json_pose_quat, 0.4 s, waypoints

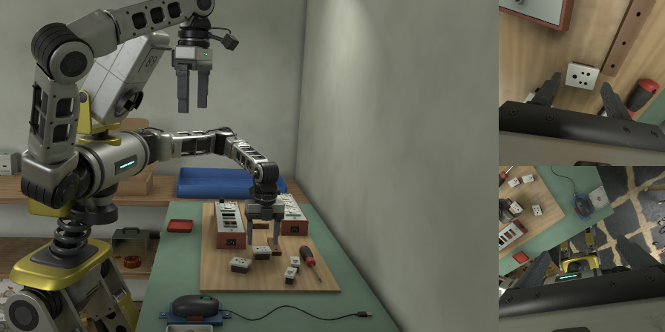R 323 -110 1291, 0 0 -100, 0 -100 0, 110. L 427 245 866, -1 0 -100, 93 37 -1, 67. Base. Camera 660 -1086 1390, -20 95 -22, 97 22 5
{"right": {"position": [0.323, -0.110, 1.291], "rotation": [0.000, 1.000, 0.000, 0.000], "gripper": 0.110}, "left": {"position": [0.427, 0.245, 0.866], "rotation": [0.003, -0.561, -0.828, 0.001], "gripper": 0.067}, "base": [0.000, 0.000, 0.000]}

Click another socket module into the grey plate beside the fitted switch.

{"left": {"position": [0.426, 0.246, 0.844], "rotation": [0.001, -0.557, -0.830, 0.001]}}
